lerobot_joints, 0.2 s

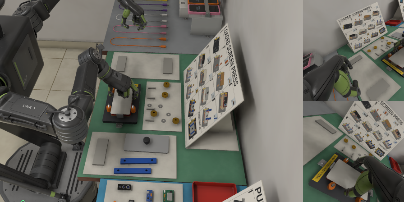R joints 90 20 -89 114 -126 92 -86, 447 10 44, -1 4 -100, 100 0 -1, 76, tips 14 1 125, 24 92 126, 6 92 125, -10 40 66, -22 39 59. L joints 109 77 -93 107 101 -63 26, 467 301 154, -6 -32 -95, -98 19 0, 22, tips 16 -20 106, 17 -72 107, 6 -43 74, -10 -40 66, -21 -39 60. Torso joints 297. Base. Camera 607 -860 934, -3 69 -73, 100 6 1
{"right_j1.pos": 89.9, "right_j2.pos": 19.8, "right_j3.pos": -88.9, "right_j4.pos": 114.0, "right_j5.pos": -125.9, "right_j6.pos": 91.5, "right_j7.pos": -86.0, "right_grip.pos": 79, "right_thumb_x.pos": 14.5, "right_thumb_y.pos": 0.9, "right_thumb_z.pos": 124.6, "right_index_x.pos": 24.1, "right_index_y.pos": 91.5, "right_index_z.pos": 126.0, "right_middle_x.pos": 6.3, "right_middle_y.pos": 92.5, "right_middle_z.pos": 125.4, "right_ring_x.pos": -9.6, "right_ring_y.pos": 40.0, "right_ring_z.pos": 66.0, "right_little_x.pos": -21.9, "right_little_y.pos": 39.1, "right_little_z.pos": 59.2, "left_j1.pos": 109.2, "left_j2.pos": 77.5, "left_j3.pos": -93.1, "left_j4.pos": 107.5, "left_j5.pos": 101.2, "left_j6.pos": -62.8, "left_j7.pos": 25.9, "left_grip.pos": 23, "left_thumb_x.pos": 16.4, "left_thumb_y.pos": -20.2, "left_thumb_z.pos": 106.4, "left_index_x.pos": 16.7, "left_index_y.pos": -72.0, "left_index_z.pos": 107.1, "left_middle_x.pos": 6.0, "left_middle_y.pos": -43.4, "left_middle_z.pos": 73.8, "left_ring_x.pos": -10.0, "left_ring_y.pos": -40.2, "left_ring_z.pos": 66.1, "left_little_x.pos": -21.5, "left_little_y.pos": -38.7, "left_little_z.pos": 59.8, "t1.pos": 296.8, "forward.pos": 0.0, "left.pos": 0.0, "turn_left.pos": 0.0}

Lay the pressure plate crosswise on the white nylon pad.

{"right_j1.pos": 92.3, "right_j2.pos": 19.9, "right_j3.pos": -86.8, "right_j4.pos": 113.6, "right_j5.pos": -122.8, "right_j6.pos": 93.3, "right_j7.pos": -86.5, "right_grip.pos": 79, "right_thumb_x.pos": 14.6, "right_thumb_y.pos": 0.9, "right_thumb_z.pos": 124.7, "right_index_x.pos": 24.1, "right_index_y.pos": 91.7, "right_index_z.pos": 125.9, "right_middle_x.pos": 6.3, "right_middle_y.pos": 93.1, "right_middle_z.pos": 125.4, "right_ring_x.pos": -9.6, "right_ring_y.pos": 39.9, "right_ring_z.pos": 65.6, "right_little_x.pos": -21.7, "right_little_y.pos": 39.1, "right_little_z.pos": 59.2, "left_j1.pos": 109.2, "left_j2.pos": 77.5, "left_j3.pos": -93.1, "left_j4.pos": 107.5, "left_j5.pos": 101.2, "left_j6.pos": -62.8, "left_j7.pos": 25.9, "left_grip.pos": 24, "left_thumb_x.pos": 16.6, "left_thumb_y.pos": -20.6, "left_thumb_z.pos": 105.9, "left_index_x.pos": 16.5, "left_index_y.pos": -73.8, "left_index_z.pos": 107.6, "left_middle_x.pos": 6.0, "left_middle_y.pos": -43.4, "left_middle_z.pos": 73.7, "left_ring_x.pos": -10.0, "left_ring_y.pos": -40.2, "left_ring_z.pos": 66.2, "left_little_x.pos": -21.3, "left_little_y.pos": -38.7, "left_little_z.pos": 59.9, "t1.pos": 296.8, "forward.pos": 0.0, "left.pos": 0.0, "turn_left.pos": 0.0}
